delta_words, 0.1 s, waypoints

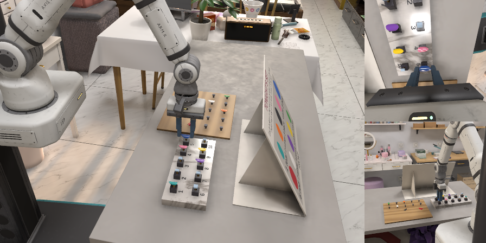R 20 631 842, 0 100 0, -98 0 17, 30. Base. Camera 699, 1 57 82, 100 -1 0

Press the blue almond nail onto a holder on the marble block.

R down 10 tipaway 0 close 10 B500500500
